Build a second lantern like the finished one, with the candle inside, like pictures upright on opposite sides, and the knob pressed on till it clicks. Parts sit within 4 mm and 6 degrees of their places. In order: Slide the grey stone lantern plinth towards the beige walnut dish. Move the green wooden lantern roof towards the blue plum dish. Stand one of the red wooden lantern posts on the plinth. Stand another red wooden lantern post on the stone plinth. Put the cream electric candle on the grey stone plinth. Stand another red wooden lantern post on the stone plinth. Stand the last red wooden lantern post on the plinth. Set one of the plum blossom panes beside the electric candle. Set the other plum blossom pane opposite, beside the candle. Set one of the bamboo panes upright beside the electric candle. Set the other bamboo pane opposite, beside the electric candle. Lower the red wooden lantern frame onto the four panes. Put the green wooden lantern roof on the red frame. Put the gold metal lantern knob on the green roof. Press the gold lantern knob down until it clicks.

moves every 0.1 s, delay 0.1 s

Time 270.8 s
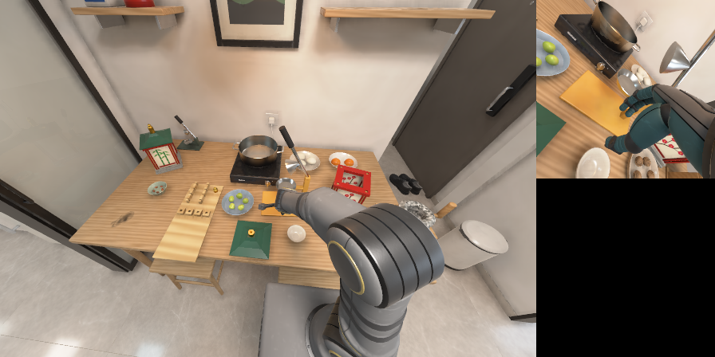C546 R511644355501600501518498598043t513511604i521568605m506567605e527545273 E506546

R446531482499496501500
R447531482499496501500
R451529484500496501500
R459527486500496501500
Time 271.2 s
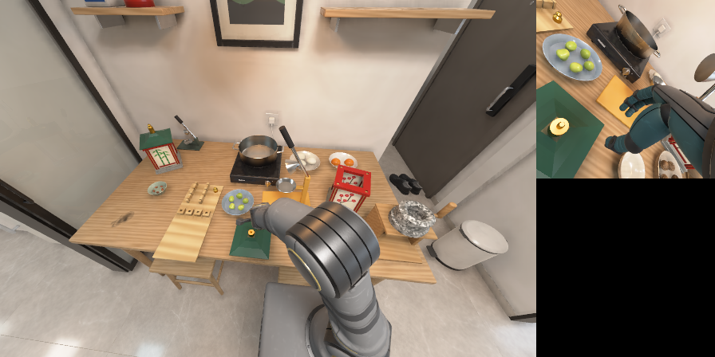C546 R491655348501600500513499599043t513511604i521568605m506567605e515550276 E506546

R473522491
R487517495
R497510499
hold
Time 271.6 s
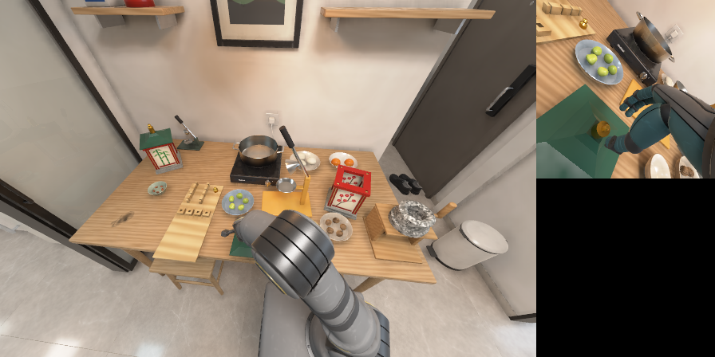C546 R480664344500600500509500600043t513511604i521568605m506567605e506555276 E506546

hold
hold
R500505500
R500511500
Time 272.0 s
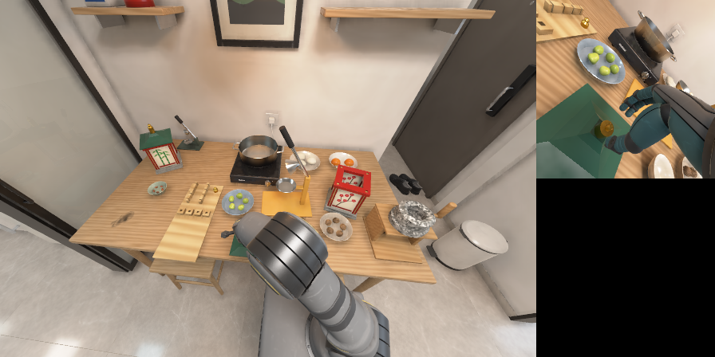C546 R480665344500600500509500600043t513511604i521568605m506567605e504556276 E506546

R500520500
R500523500
R501522500
R500516500
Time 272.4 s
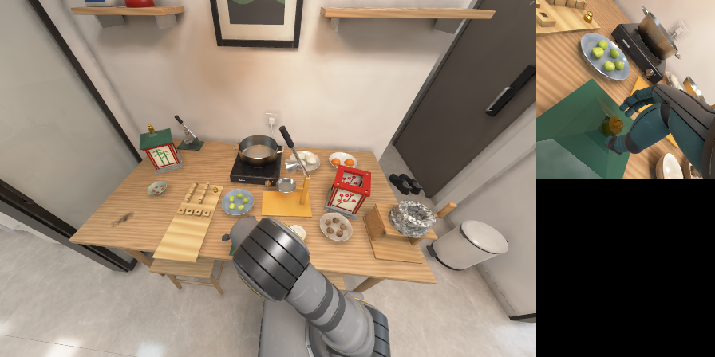C546 R479672344500600500509500600043t513511604i521568605m506567605e499560276 E506546

hold
hold
R501500501
hold
hold
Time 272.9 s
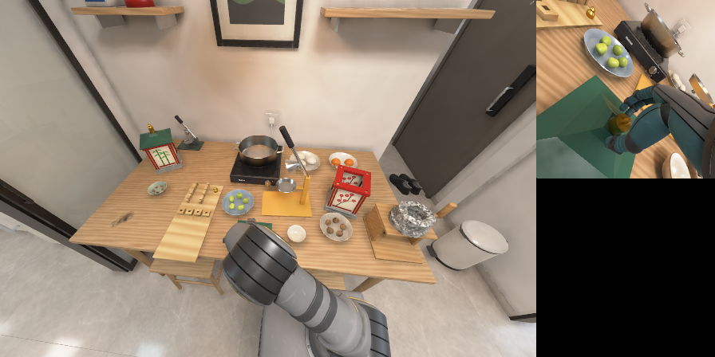C546 R479675344500600500509500600043t513511604i521568605m506567605e495564276 E506546

Rt500503500i499497500m500497500
Rt500506500i499495500m500495500
Ri500495500m500495500
Rt500505500i500495500m500495500
Rt500504500i500496500m500495500
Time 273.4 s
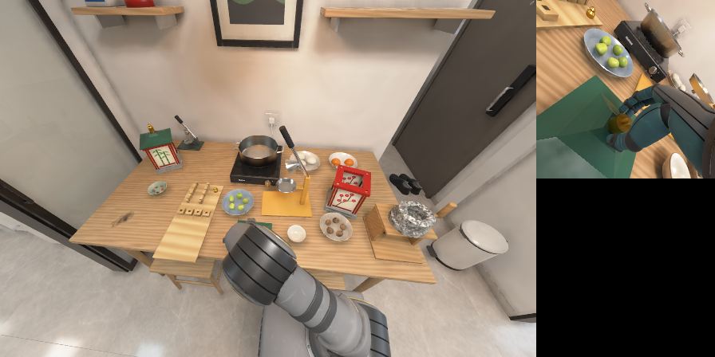C546 R479675344500600500509500600035t513516604i520563605m506563605e495564276 E506546

Rt500504500i500496500m500495500
Rt500504500i500496500m500495500
Rt500504500i500496500m500495500
Rt500504500i500496500m500499500
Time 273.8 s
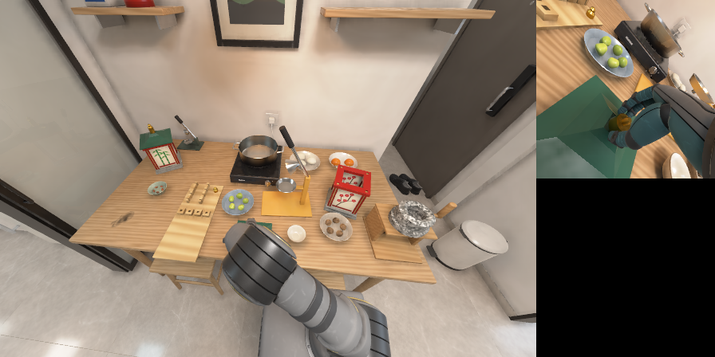C546 R479675344500600500509500600025t513520605i520559605m506558605e495564276 E506546

Rt500504500i500496500
Rt499500500i500499500m500498499
Rt500506498i500498499m500494498
Rt501513496i499495498m499492497
Rt501516495i499493498m499492497
R501498500m499492497
R501492500
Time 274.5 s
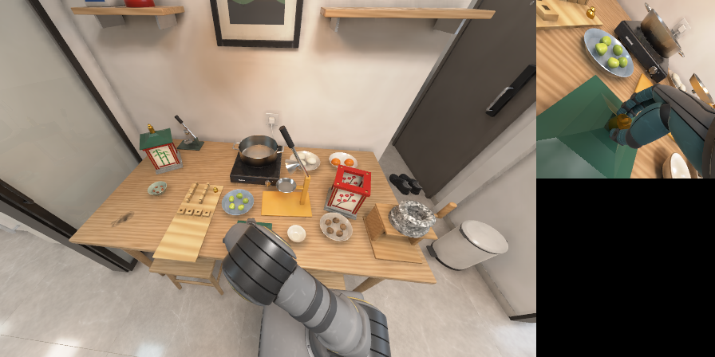C546 R479675344500600500509500600019t513523604i520555605m505556605e495564276 E506546

R501486500t501515496m500491497
R501482501i499493498
R502483501
R501489500t501516495
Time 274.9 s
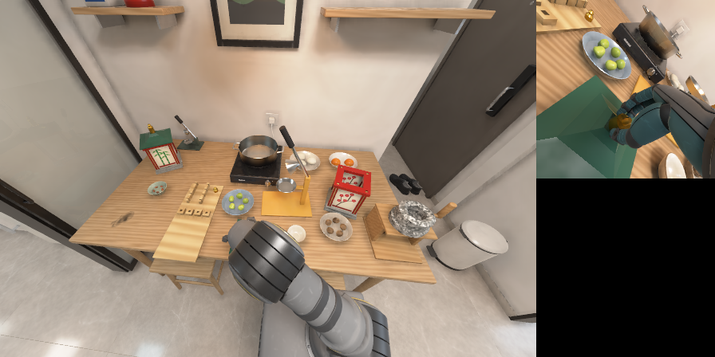C546 R479672344500600500509500600019t513524604i520555605m505556605e498561276 E506546

R502494500
hold
hold
hold
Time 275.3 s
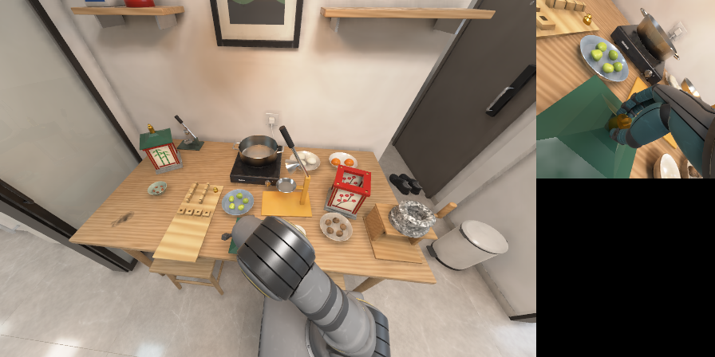C546 R479669344500600500509500600019t513524604i520555605m505556605e501559276 E506546

R503491500
R505481499
R510463498
R514449498499501500500
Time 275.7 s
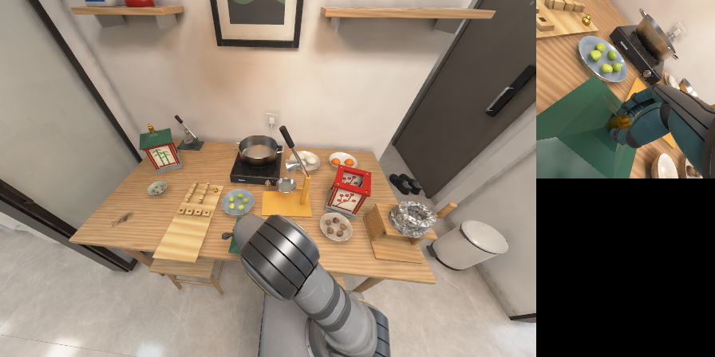C546 R480667344500600500509500600019t513524604i520555605m505556605e503557276 E506546

R518438497
R519434497
R519433497500501500500
R518432497
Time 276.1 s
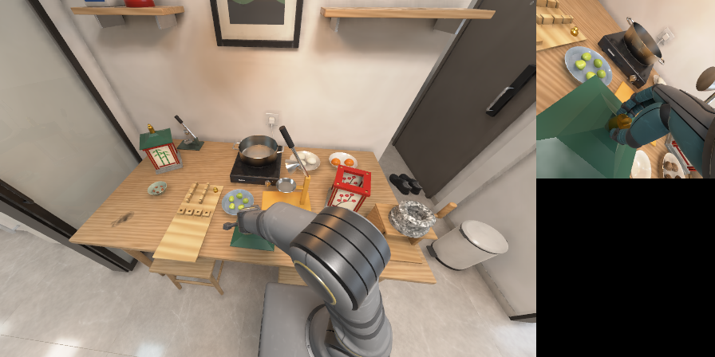C546 R485647343500600500510500599019t513524604i520555605m505556605e521547271 E506546

R518432497500501500500
R518432497500501500500
R519433497
R518433497500501499500
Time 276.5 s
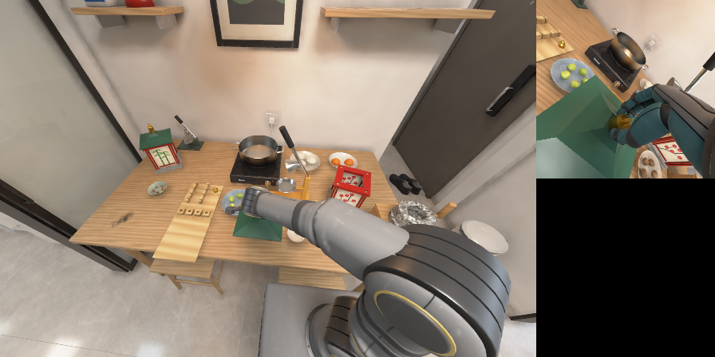C546 R491624342500600500511500599019t513524604i520555605m505556605e538542262 E506546

R518433497
R518432498499502500500
R518432498e520503491
R519433498500502500500e516503495
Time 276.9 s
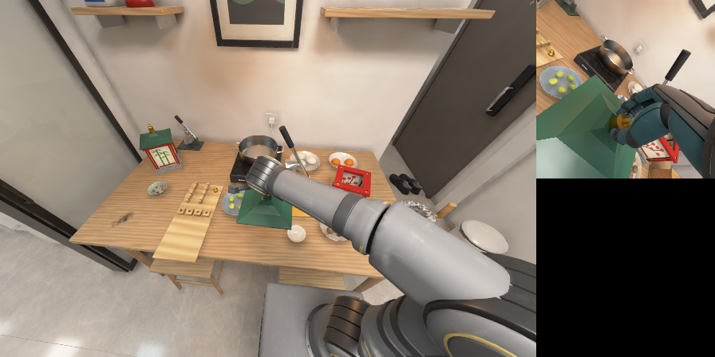C546 R497601341500600500512500599019t513524604i520555605m505556605e548543255 E506546

R519434498
R522435499
R528437503500502500500
R535442506
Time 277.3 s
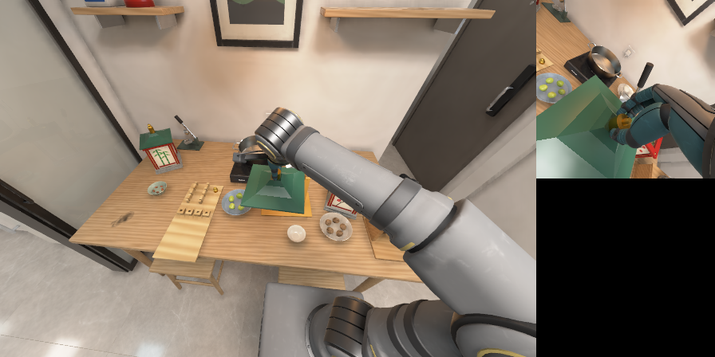C546 R504577340500600500514500599019t513524604i520555605m505556605e553543254 E506546

R544450512500503499500
R551459516500504499500
R557471521500505499500
R561482524500505500500e499499507
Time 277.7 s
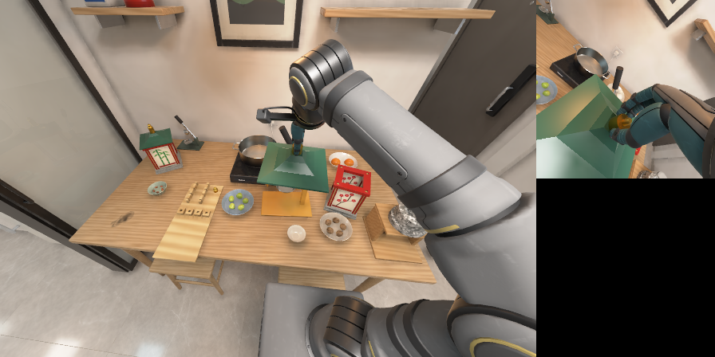C546 R518559343500600500517500599019t513524604i520555605m505556605e552543254 E506546

R563491527500504500500e499499509
R563497528500504499500e495499512
R563500529500505499500
R563501528500505499500
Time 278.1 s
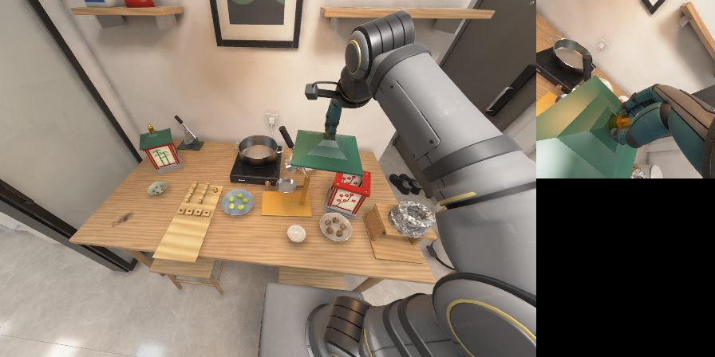C546 R539555352500600500522500597019t513524604i520555605m505556605e551543257 E506546

R562503529500505500500
R561506529501505499500
R558513531502505499500
R556521532501504499500
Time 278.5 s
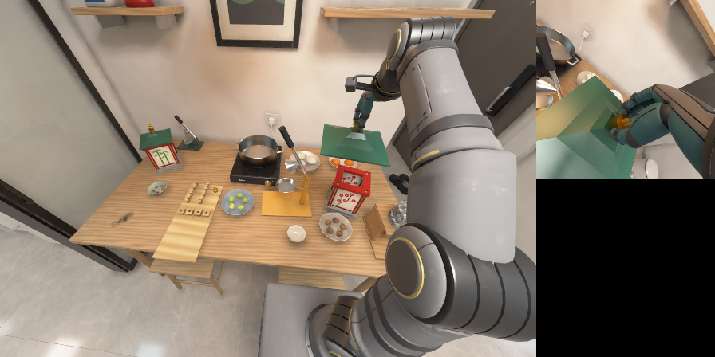C546 R561556362500600499528501596019t513524604i520555605m505556605e540543267 E506546

R551533532501504500500
R544543532
R534551529501503500500
R526555527
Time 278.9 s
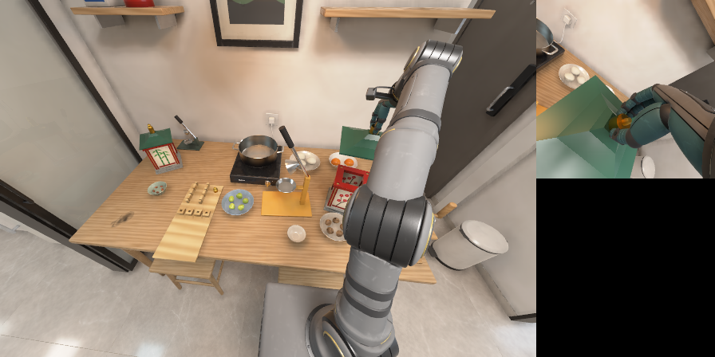C546 R579566372501600500533500594019t513524604i520555605m505556605e536548284 E506546

R519559526501502500500
R516561525500502500500
R514562525500502500500
R513562525500502500500
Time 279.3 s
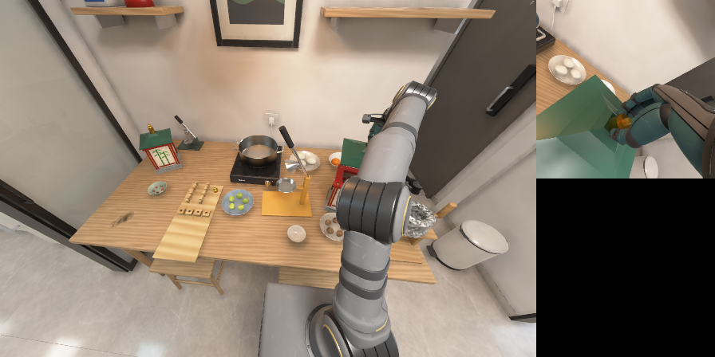C546 R587586382501600500535499594019t513524604i520555605m505556605e537552292 E506546

R513561525e503521527
R512561524501501500500e505524527
R511557522501501500500e506524525
R508551518
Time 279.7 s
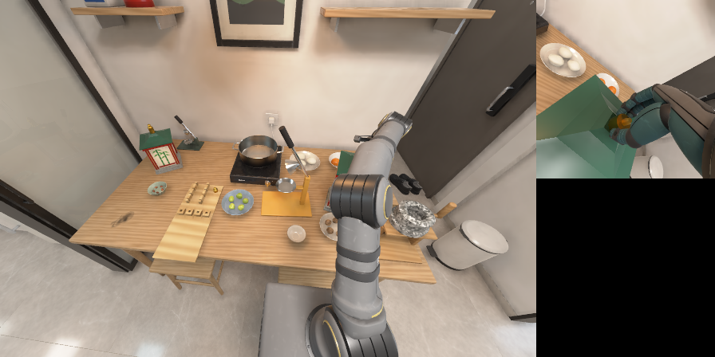C546 R593608391502600500537500593019t513524604i520555605m505556605e539560302 E506546

R505538512501501500500
R502525506
R500512502
R499504500500500500500
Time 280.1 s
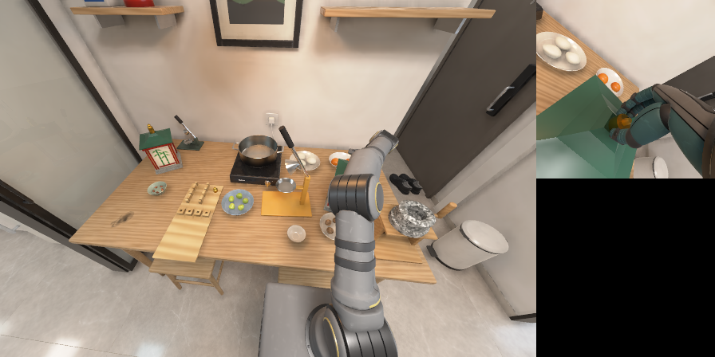C546 R595624395502600500538499592019t513524604i520555605m505556605e541566308 E506546

Ri498492498
hold
hold
hold
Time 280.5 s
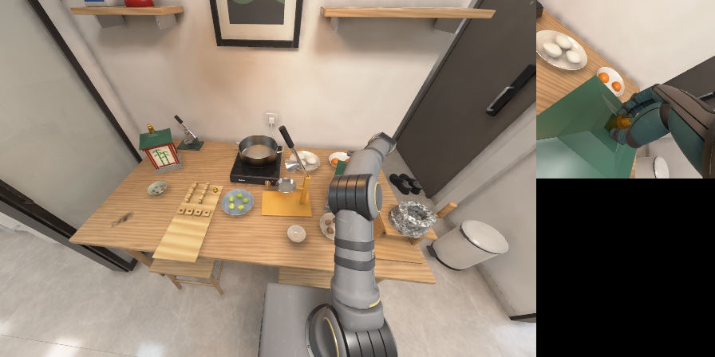C546 R595625396502600500538499592019t513524604i519555605m505556605e541566308 E506546

hold
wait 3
R499500499501499501500
R499502499
R500505499
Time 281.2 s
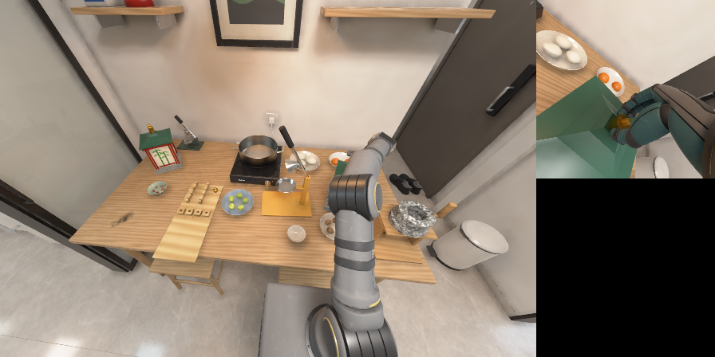C546 R595625396502600501538499592019t513524604i519555605m505556605e541566308 E506546

R500507499
R500509500
R500508500
hold
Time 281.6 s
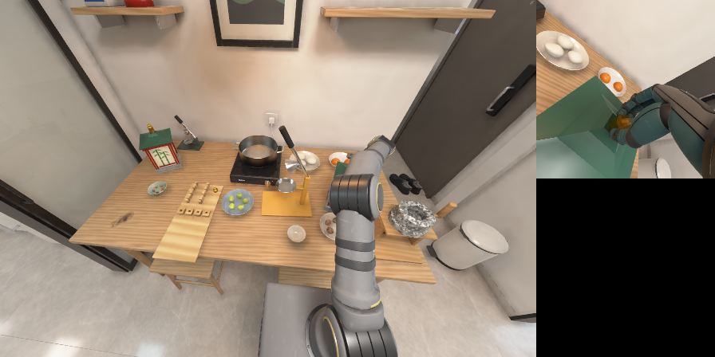C546 R595627395501600501537498593019t513524604i519555605m505556605e541566308 E506546

hold
hold
R500501499t500508498i500496499m500496499
Rt501500500i500499500m500499500
R500500500t500499500i500501500m500501500
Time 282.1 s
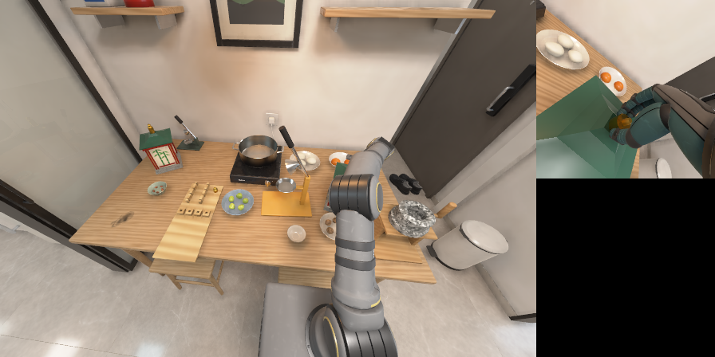C546 R595628396501600501537498593019t513523604i519555605m505556605e542566308 E506546

Rt500499500i500502500m500502500
Rt500498500i500503500m500502500
Rt500498500i500503500m500503500
Rt500491500i500508500m500508500
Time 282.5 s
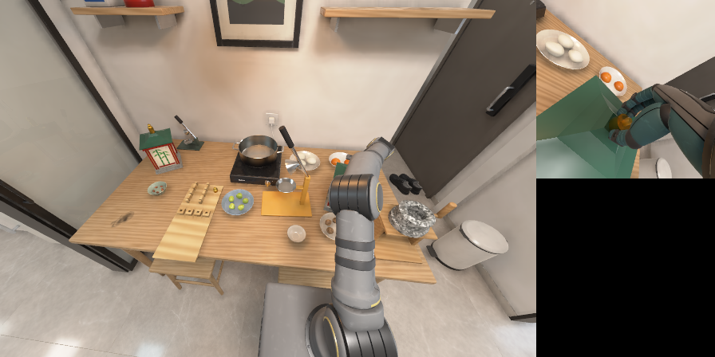C546 R595629395501600501537498593024t513521604i520557605m505558606e542566308 E506546

Rt500492500
Rt500494500
hold
hold
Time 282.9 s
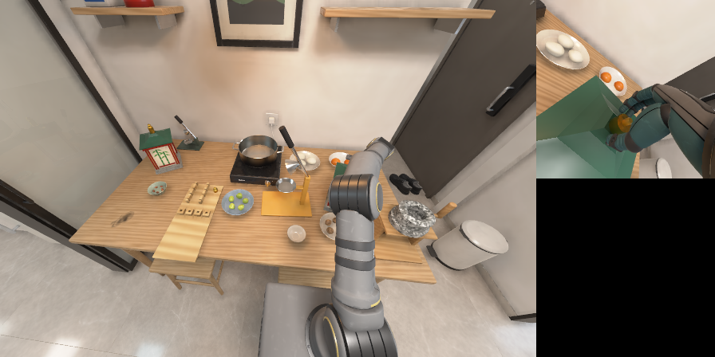C546 R595629396501600501537498593038t513514604i520565605m505565606e542566308 E506546

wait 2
R501499500
R501497500
R500494500
R498485497
R495471494500499500500
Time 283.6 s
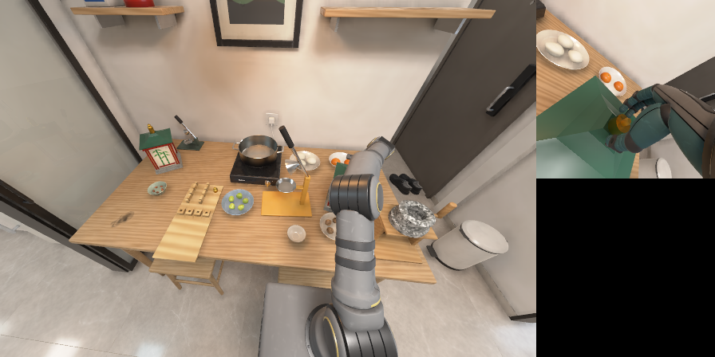C546 R595628396501600501537498593040t513513604i520565605m505566606e542566308 E506546

R487461485500498500500
R476458473500496500500
R463465464500495500500
R453477460500493501500
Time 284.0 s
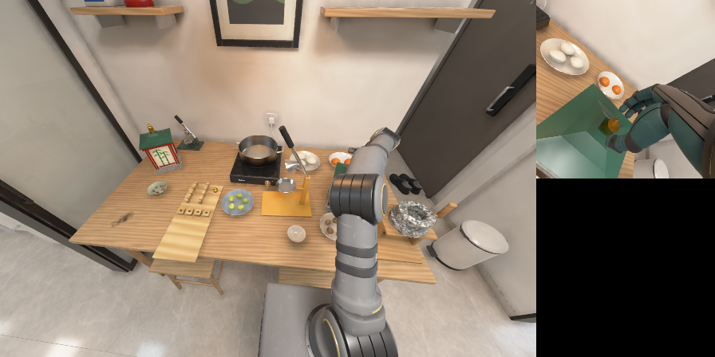C546 R591616391501600502536498593040t513513604i520565605m505566606e539559302 E506546

R446493463499493501500e482471450
R442509468498493501500e486478455
R441522474498493500500e489485464
R442530479499493500500
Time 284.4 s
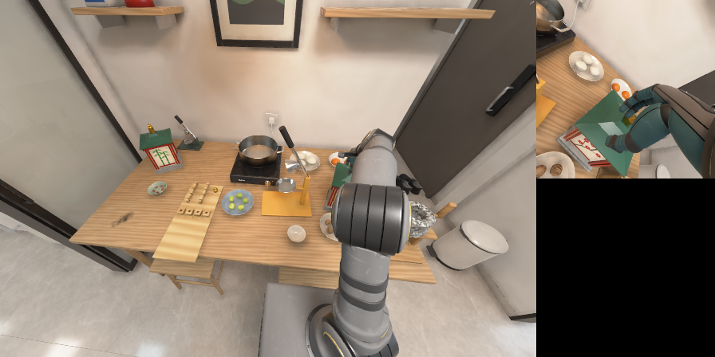C546 R573612378501600502528498596040t513513604i520565605m505566606e532548284 E506546

R443534483499493501500
R444536484499494501500
R444537484499494501500
R444536484499494500500
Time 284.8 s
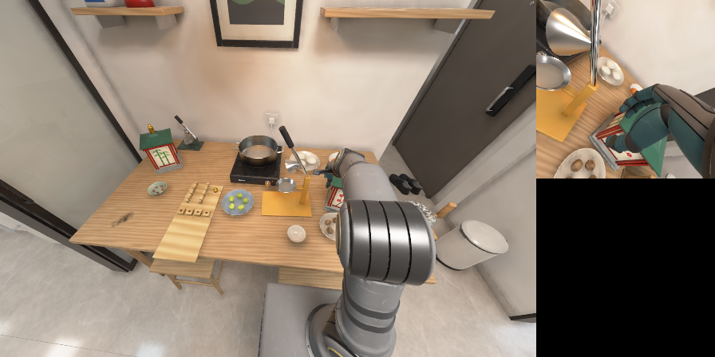C546 R553623371500600501520499598040t513513604i520565605m505566606e530546276 E506546

R446534484499494500500
R450532485499494500500
R460526488500495501500
R472519491
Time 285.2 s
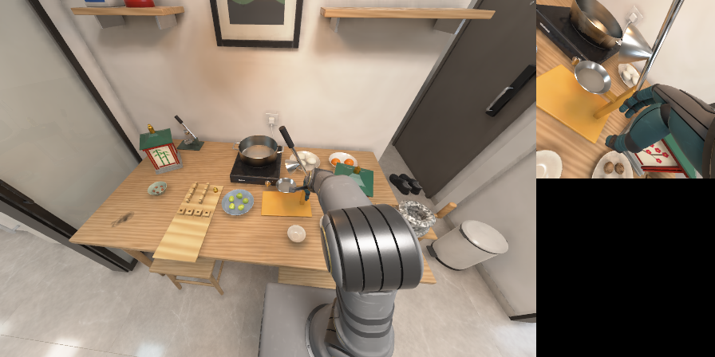C546 R534636365501600500513500599040t513513604i520565605m505566606e525546274 E506546

R484510495500498500500
R493504498
R498501500
hold
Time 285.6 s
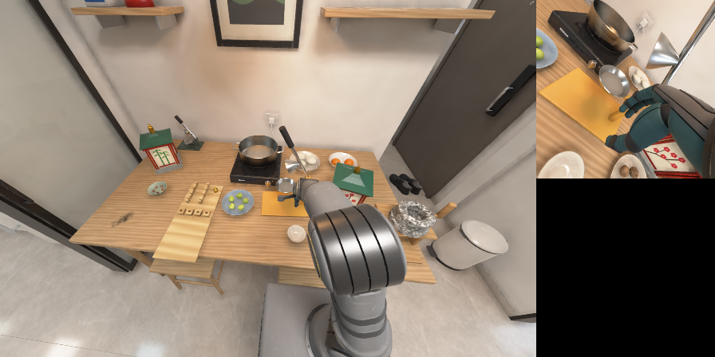C546 R526641363500600500510500600040t513513604i520565605m505566606e522547274 E506546

hold
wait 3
R501500501
hold
hold
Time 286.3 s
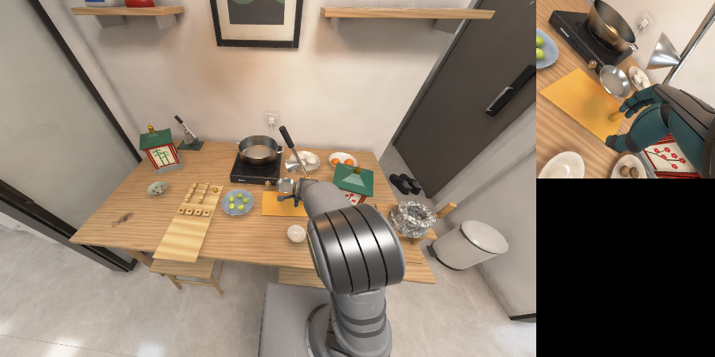C546 R526641363500600500510500600040t513513604i520565605m505566606e522547274 E506546

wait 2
B500505500
B499514500
B499526500
B498536500
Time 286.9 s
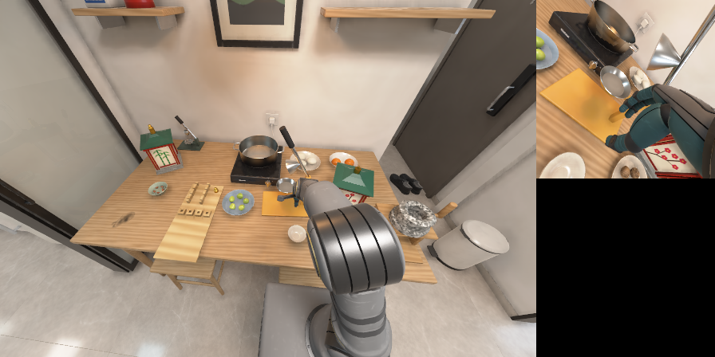C546 R525641363500600500510500600040t513513604i520565605m505566606e521547274 E506546

B498546500
B497554500
B497562501
B496567501
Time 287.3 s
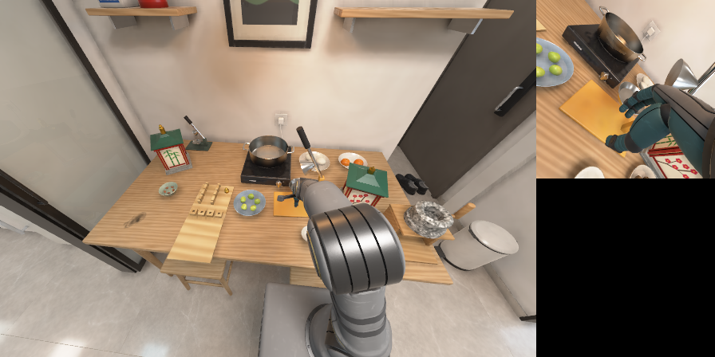C546 R526641363500600500510500600040t513513604i520565605m505566606e522547274 E506546

B496572500
B496574500
B497575500
B497573500
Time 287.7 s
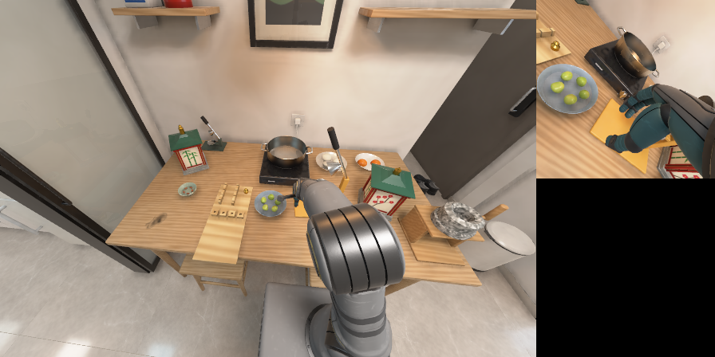C546 R526641363500600500510500600040t513513604i520565605m505566606e522547274 E506546

B497570500
B496566501
B497560501
B497553500
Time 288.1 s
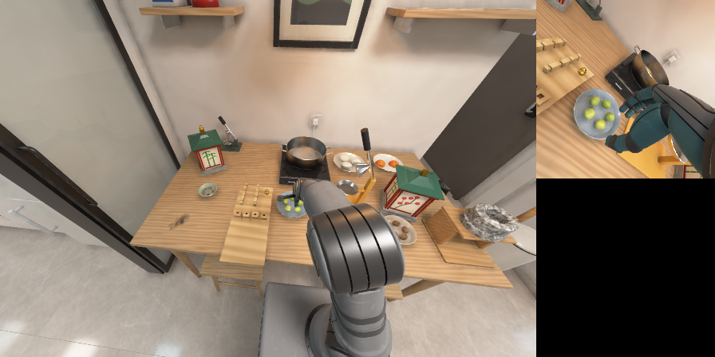C546 R526641363501600500510500600040t513513604i520565605m505566606e522547274 E506546

B498544500
B498535500
B499524500
B500513500
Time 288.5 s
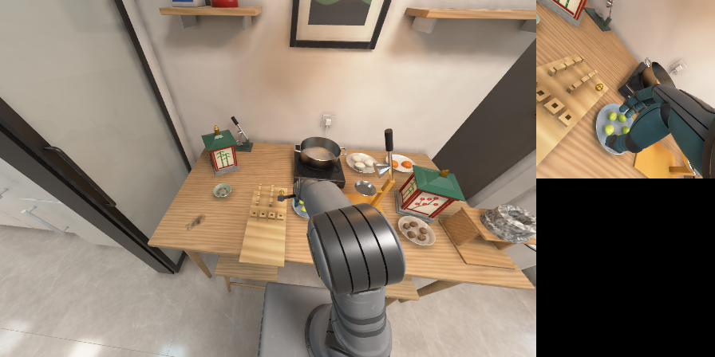C546 R526641363501600500510500600040t513513604i520565605m505566606e523547274 E506546

hold
hold
hold
R500500500
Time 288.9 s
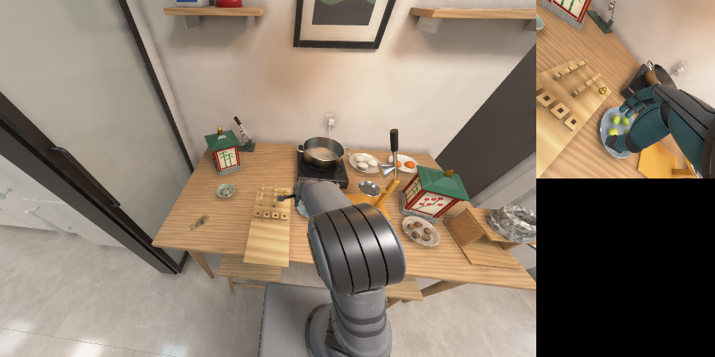C546 R526641363500600500510500600040t513513604i520565605m505566606e522547274 E506546

hold
hold
R500504507t500502500m500499499
R499509515i500499500
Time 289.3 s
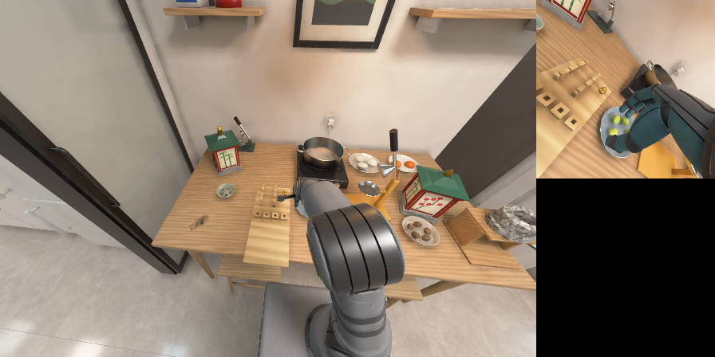C546 R526641363500600500510500600040t513513604i520565605m505566606e522547274 E506546

R498519529m500499500
R497527540
R495534549
R495536552
